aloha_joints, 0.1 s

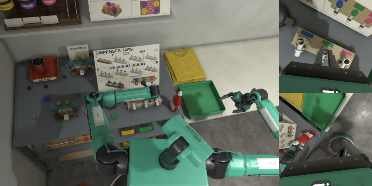R joints 56 93 -49 115 -71 77 -124, 466 -455 290, 21 35 -91, -51 -76 -41, 110. L joints 71 18 -88 95 -128 92 106, 606 32 79, 30 15 -94, 48 -88 2, 17. Torso joints 726. Base. Camera -196 209 1453, 52 -8 -85, 0 -100 10
[1.240, 0.321, -1.541, 1.654, -2.231, 1.598, 1.846, 0.16, 0.982, 1.624, -0.849, 2.006, -1.235, 1.340, -2.171, 1.00, 0.726, 0.000, 0.000, 0.000]

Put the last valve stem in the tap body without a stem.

[1.239, 0.321, -1.541, 1.654, -2.231, 1.597, 1.846, 0.16, 0.966, 1.475, -0.905, 1.853, -1.264, 1.182, -1.942, 1.00, 0.727, 0.000, 0.000, 0.000]
